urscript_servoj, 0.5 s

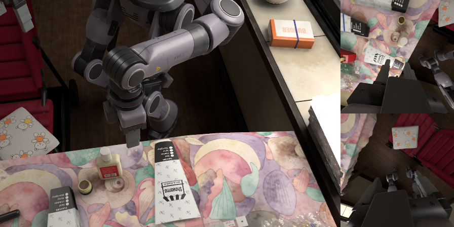R joints 100 3 -86 72 98 -97 70, 459 16 263, 0 0 -100, 0 -100 0, 94. L joints 70 54 -55 72 73 -101 -21, 518 437 179, 4 -2 -100, -54 -84 0, 39. Torso joints 301. Camera 811 748 833, -48 -33 -81, -58 81 1
servoj([1.7420, 0.0479, -1.5041, 1.2596, 1.7117, -1.6937, 1.2263]) # right
rq_move(0) # right
servoj([1.2164, 0.9415, -0.9578, 1.2518, 1.2810, -1.7610, -0.3619]) # left
rq_move(149) # left
set_torso([0.301])

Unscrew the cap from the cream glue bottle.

servoj([1.7417, 0.0485, -1.5041, 1.2604, 1.7116, -1.6935, 1.2268]) # right
servoj([1.3468, 0.7196, -1.0284, 1.0094, 1.2153, -1.7924, -0.8262]) # left
